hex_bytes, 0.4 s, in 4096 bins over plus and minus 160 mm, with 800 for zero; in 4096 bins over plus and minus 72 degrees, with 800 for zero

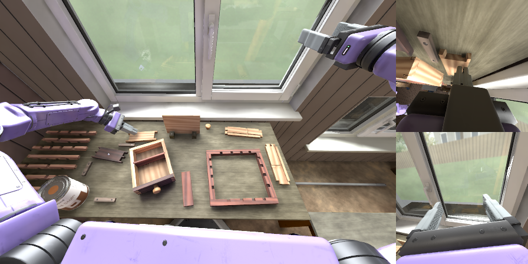R 323 116 410, -23 7 97, 97 -7 23, 94. L -336 550 422, 65 76 3, -3 -1 100, 3. Base. Head 3 53. Camera 583, 0 79 61, 100 0 0

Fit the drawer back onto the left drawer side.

8008008008008008000006CD77B7C27E27FE7DB2BC800800800800800
